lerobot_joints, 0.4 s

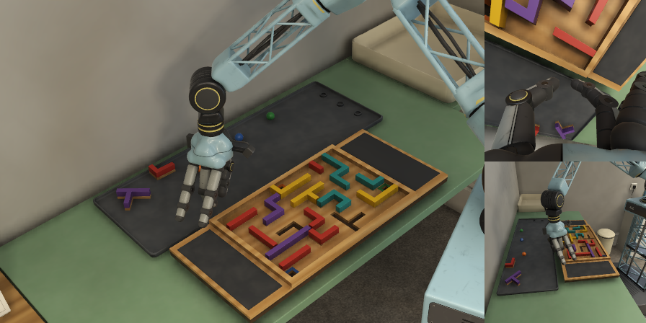R joints 38 58 49 97 -48 51 -63, 749 -37 90, -3 9 -100, -6 99 9, 21, tips 0 -23 176, 30 124 157, 0 21 178, -30 123 159. Torso joints 548. Base. Camera -21 1083 1231, 42 -67 -61, -88 -48 -7
{"j1.pos": 38.3, "j2.pos": 58.1, "j3.pos": 49.4, "j4.pos": 97.0, "j5.pos": -47.9, "j6.pos": 51.1, "j7.pos": -63.3, "grip.pos": 13, "thumb_x.pos": 0.0, "thumb_y.pos": -23.0, "thumb_z.pos": 176.3, "index_x.pos": 30.3, "index_y.pos": 124.2, "index_z.pos": 157.5, "middle_x.pos": 0.0, "middle_y.pos": 20.9, "middle_z.pos": 178.1, "ring_x.pos": -30.3, "ring_y.pos": 122.8, "ring_z.pos": 158.7, "t1.pos": 547.7, "forward.pos": 0.0, "left.pos": 0.0, "turn_left.pos": 0.0}

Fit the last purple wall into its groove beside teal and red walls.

{"j1.pos": 30.7, "j2.pos": 67.6, "j3.pos": 50.9, "j4.pos": 73.9, "j5.pos": -47.9, "j6.pos": 62.3, "j7.pos": -81.2, "grip.pos": 14, "thumb_x.pos": 0.0, "thumb_y.pos": -23.1, "thumb_z.pos": 176.2, "index_x.pos": 30.3, "index_y.pos": 124.6, "index_z.pos": 157.2, "middle_x.pos": 0.0, "middle_y.pos": 20.6, "middle_z.pos": 178.0, "ring_x.pos": -30.3, "ring_y.pos": 125.1, "ring_z.pos": 157.2, "t1.pos": 547.5, "forward.pos": 0.1, "left.pos": 0.0, "turn_left.pos": 0.0}
